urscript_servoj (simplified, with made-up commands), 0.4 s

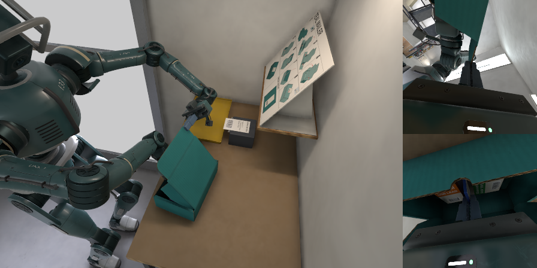R joints 90 2 -115 88 -127 74 -69, 519 23 856, 58 -12 -81, 19 98 0, 5. L joints 84 47 -107 72 9 77 28, 493 133 1028, -20 -98 2, 75 -14 65, 2. Torso joints 384. Base. Camera 677 -464 1637, -15 68 -72, 98 21 0
right: servoj([1.5726, 0.0393, -2.0094, 1.5435, -2.2093, 1.2923, -1.2094])
right: rq_move(243)
left: servoj([1.4718, 0.8135, -1.8674, 1.2637, 0.1601, 1.3509, 0.4807])
left: rq_move(250)
set_torso([0.384])
set_base([0.000, 0.000, 0.0000])

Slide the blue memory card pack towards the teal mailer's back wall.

right: rq_move(218)
left: servoj([1.4727, 0.8154, -1.8680, 1.2672, 0.1601, 1.3443, 0.4823])
left: rq_move(247)
